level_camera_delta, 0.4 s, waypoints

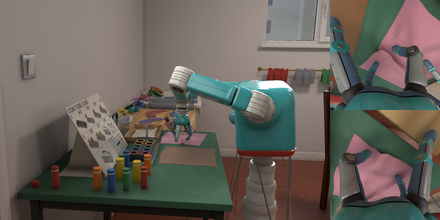R 100 468 1793, 1 100 0, 94 -1 -34, 77, tips 0 -46 123, 90 0 114, 0 45 123, -96 0 108. L 93 450 1601, 1 100 1, -94 1 34, 45, tips 0 29 123, 96 0 109, 0 -30 123, -96 0 109. Base. Camera 481, 0 19 98, 100 -1 0

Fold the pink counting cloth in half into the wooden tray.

R500501500499500499499t500500501i504500497m500500500r501500501 L498516500t500500500i500500500m500500500r499500499 B500500500
